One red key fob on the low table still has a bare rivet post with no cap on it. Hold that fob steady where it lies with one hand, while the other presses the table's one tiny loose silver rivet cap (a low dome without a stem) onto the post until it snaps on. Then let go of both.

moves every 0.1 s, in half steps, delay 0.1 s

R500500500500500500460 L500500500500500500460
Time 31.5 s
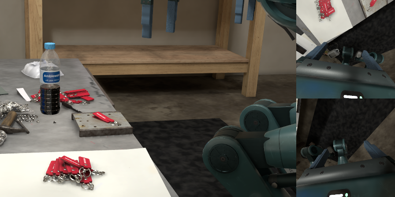C517 R574540611501600500548500588110e626507660 L506539523499600501548500588110e502496448

R488506500501500503460 L496506502500500500460
R468516500501498505460 L489516507500502500460
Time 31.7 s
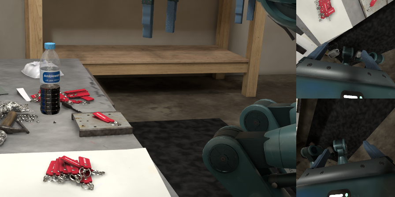C517 R573541611500600500548500588097e626507660 L505540524499600501548500588095e502496448

R443528499504496509460 L479528516500504500460
R421540501505494512460 L472536521500504500460
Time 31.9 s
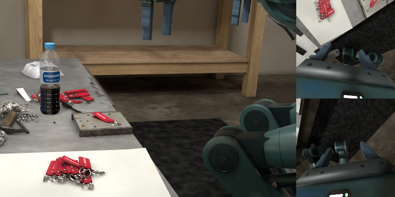C517 R567544611497600501546501589079e621509660 L503543525499600501550500587077e501497450

R408546500505492515460 L468542523500506500460
R406546499506492517460 L468546523500506500460
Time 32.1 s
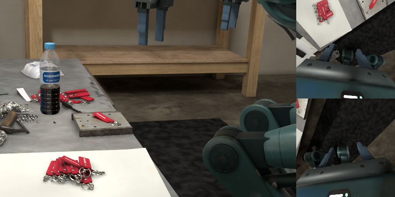C517 R557549610492600503544501590061e615512659 L500547528499600500551500586059e500499452

R408546500506492517460 L468544523500506500460
R407548502506494517468 L468544523500506500460
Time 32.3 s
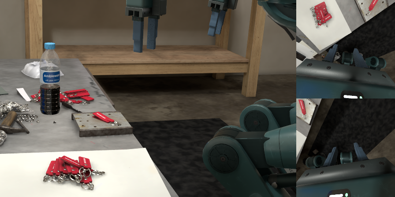C517 R547554610485599504541502591043e609515657 L496552530500600500553500585041e499501455

R405548501506494517500 L470544524500506500460
R405548501506492517500 L470544524502506501500
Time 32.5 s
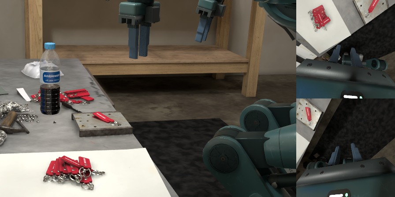C517 R537560610479598506539503592025e604518655 L493558533500600500555500583023e498504457

R407548502506492517500e459518483 L468544523502506501500
R408548500506492517500e460518482 L468546523500504500500
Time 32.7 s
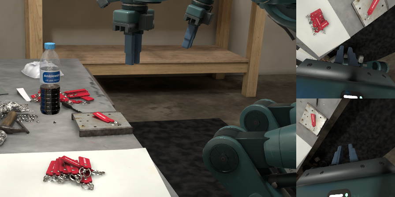C517 R526565610473596507536503593020e599521653 L489563535500600500557500582005e497506460

R408548500506492517500 L470546524500504500500
R408550500504494516500 L470544524500506500500e494510531
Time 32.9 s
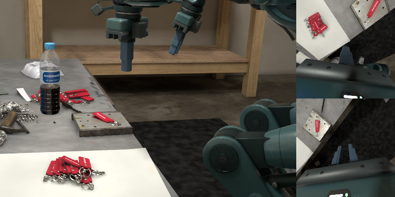C517 R516571610467594509533503594020e594523650 L485568538500600500558500581000e497508463

R408552500506494517500 L469546522500506500500
R407552502506492517500 L471546523502506501500
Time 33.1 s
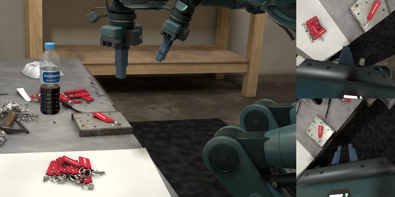C517 R506576610461592510530503595020e589527646 L482573541500600500561500580000e496509467

R409554501506492517500 L471548523500506500500
R411552502506494517500 L471546523500506500500
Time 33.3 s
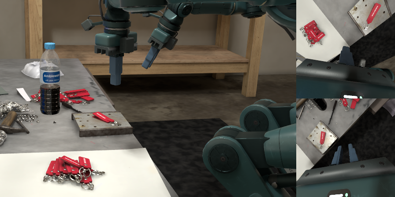C517 R496582610456589510527502596020e585530642 L479578543500600500562500578000e496512470

R411554502506494517500 L471546523
R411556502506492517500 L474548522502504501500
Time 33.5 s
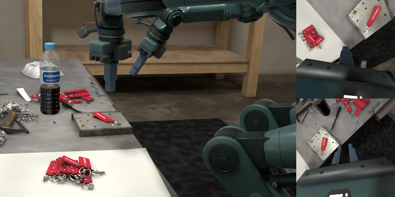C517 R486588609450586511525502597020e580533637 L475583545500600500564500577000e495514474

R414560501504492516500 L476550521500506500500
R416562502504492516500e456522440 L475550520500506500500
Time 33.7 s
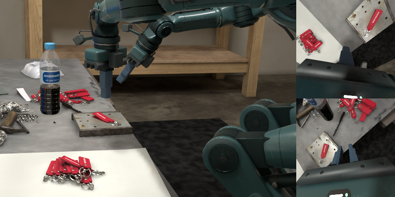C517 R477595609445583511522502598020e575536631 L473589548500600500565500576000e496517478

R426560504504494516500e459520439 L477546519500506500500
R438554504505496515500 L482540515
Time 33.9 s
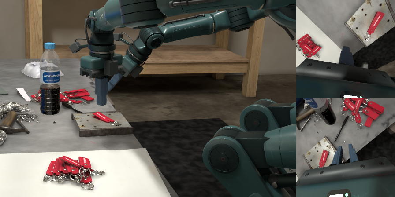C517 R468602609440579511519501598020e571538624 L470594550501600500567500574000e496520482

R455548502505496512500 L487532511501504503500
R471538502502496508500 L492524507
